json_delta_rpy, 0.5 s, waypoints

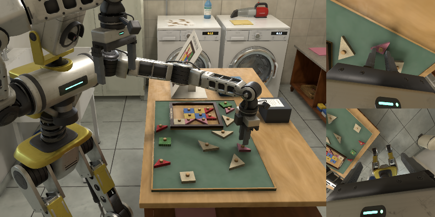R 340 -33 438, 0 0 -100, 0 -100 0, 110. L 563 411 57, -1 0 -100, 72 -69 -1, 25. Base. Camera 876 -600 743, -50 72 -48, 83 56 -1

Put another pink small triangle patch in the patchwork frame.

{"right": {"position": {"x": -0.1, "y": 0.0, "z": 0.0}}, "left": {"position": {"x": 0.1, "y": -1.6, "z": -22.6}, "rotation": {"roll": 0.0, "pitch": -0.2, "yaw": 0.0}}, "base": {"forward": -0.2, "left": 0.0, "turn_left": 0.0}}
